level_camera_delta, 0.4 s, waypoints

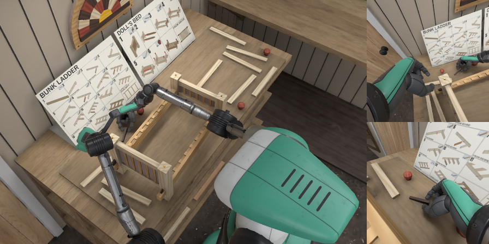R -256 1291 872, -8 87 -49, -98 2 20, 6, tips 15 31 124, 16 63 125, 7 42 71, -10 42 63, -21 39 58. L -284 1031 645, 20 93 30, 87 -2 -49, 13, tips 15 -27 124, 15 -67 125, 7 -44 74, -10 -40 66, -21 -39 60. Base. Camera 1320, 0 82 58, 100 0 0

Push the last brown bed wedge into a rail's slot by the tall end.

R498501487526499496501t500500500i500499500m500501503r500499502l500500502 L500500500500500500499t500500500i500500500m500500499r500499500l500500500 B500500500
